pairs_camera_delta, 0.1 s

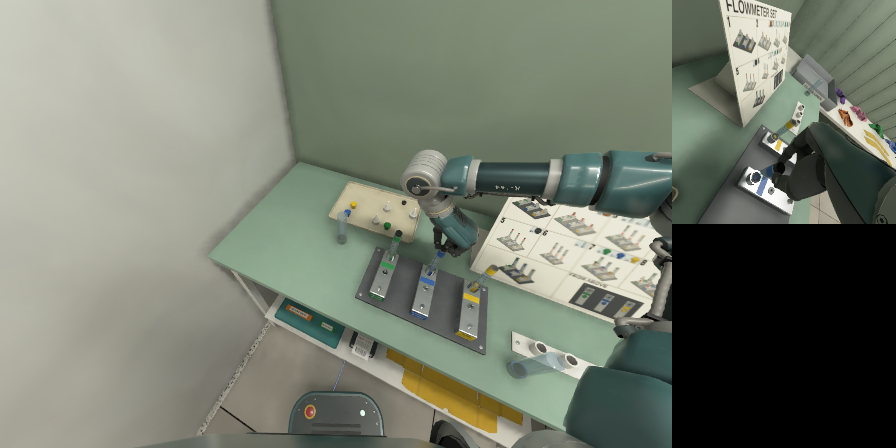R 268 57 547, 1 64 77, 91 32 -28, 6, tips 15 32 125, 16 60 126, 6 45 64, -10 42 57, -22 41 52. Base. Camera 1477, 0 -64 -77

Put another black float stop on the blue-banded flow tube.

position x=+0 y=+0 z=+0 rotation rx=+0.0 ry=+0.0 rz=+0.0 grip=-6 thumb thumb_x=+1 thumb_y=+6 thumb_z=-1 index index_x=+1 index_y=-5 index_z=-2 middle middle_x=+0 middle_y=+0 middle_z=+0 ring ring_x=+0 ring_y=+0 ring_z=+0 little little_x=+0 little_y=+0 little_z=+0 | base forward=+0 left=+0 turn_left=+0.0
